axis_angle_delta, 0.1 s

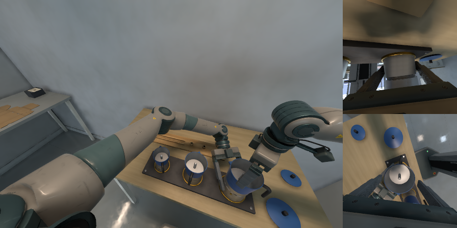R 407 -205 204, 0 0 -100, -85 53 0, 128. L 410 -205 49, -81 -34 -48, 39 -92 -1, 105. Base. Camera 139 20 642, 75 21 -63, 26 -96 0

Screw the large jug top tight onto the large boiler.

right position: 0.0 0.0 -2.5; rotation: 0.00 -0.01 1.00 8.2
left position: 0.0 0.0 0.0; rotation: -0.91 -0.39 -0.15 0.3; gripper: 9.5
base: 0.0 0.0 0.0
